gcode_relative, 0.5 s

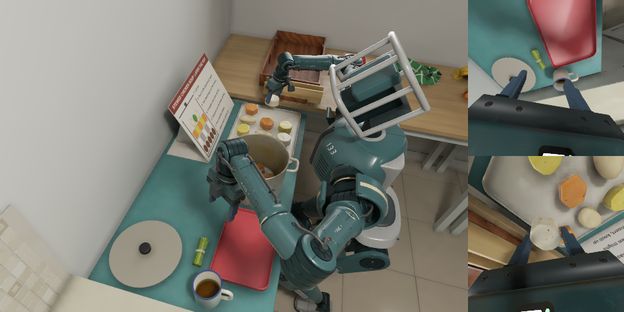R 364 -437 109, 16 -9 -98, 53 85 1, 58. L 396 300 237, 10 15 -98, -81 58 1, 74. Base. Camera 252 782 985, 16 -67 -73, -97 -26 3

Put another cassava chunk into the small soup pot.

T1 G91 G1 X-0.3 Y18.0 Z114.3 A0.2 B-0.1 C-11.3 S52.9
